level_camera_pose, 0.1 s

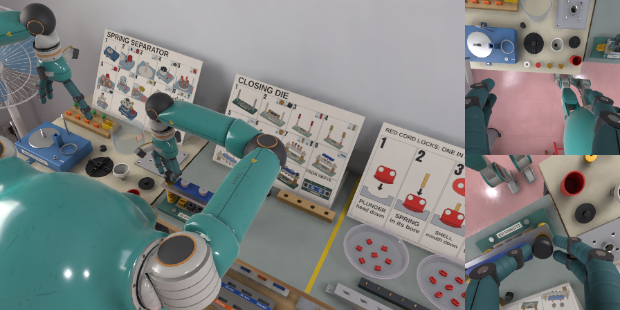R -159 857 796, 1 100 0, -60 1 80, 29, tips 0 -23 145, 12 22 147, -12 22 146. L -416 666 852, 0 100 0, 87 0 -49, 126, tips 0 75 145, 12 -74 147, -12 -74 147. Base. Camera 1794, 2 70 71, 100 -3 0
R460714449501600500440501580029t500500500i500500500m500500500 L396666463500600500587500451126t500500500i500500500m500500500 B500500500

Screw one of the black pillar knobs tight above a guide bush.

R460715449501600500429501570025t500499500i500495500m500496500
